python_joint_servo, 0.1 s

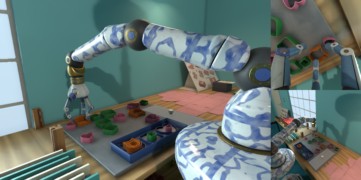R joints -22 67 -3 44 3 70 -6, 656 229 67, 0 0 -100, 90 44 0, 59, tips 0 -37 146, 33 19 147, -33 19 147. Torso joints 515. Base. Camera -88 479 354, 78 -59 -23, -61 -79 -3
arm.servo_j([-0.386, 1.162, -0.060, 0.764, 0.058, 1.218, -0.109])
arm.gripper.move(0.059)
arm.move_thumb(0.000, -0.037, 0.146)
arm.move_index(0.033, 0.019, 0.147)
arm.move_middle(-0.033, 0.019, 0.147)
torso.move(0.515)
base.move(0.000, 0.000, 0.000)

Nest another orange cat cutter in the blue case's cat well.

arm.servo_j([-0.388, 1.159, -0.063, 0.770, 0.058, 1.213, -0.099])
base.move(0.019, -0.011, 0.000)
